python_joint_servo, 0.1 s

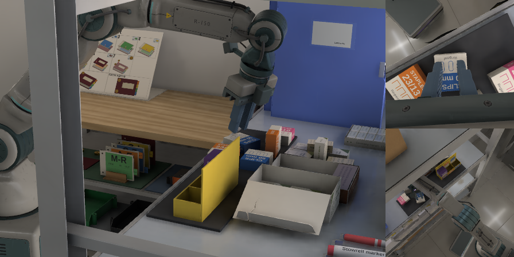R joints 3 33 -4 66 12 97 32, 595 -7 57, -23 20 -95, 63 78 1, 20. Torso joints 553. Base. Camera 662 -1321 498, -12 94 -33, 99 13 2
arm.servo_j([0.051, 0.568, -0.063, 1.147, 0.207, 1.685, 0.563])
arm.gripper.move(0.020)
torso.move(0.553)
base.move(0.000, 0.000, 0.000)

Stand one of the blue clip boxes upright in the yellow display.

arm.servo_j([0.050, 0.575, -0.064, 1.136, 0.208, 1.696, 0.571])
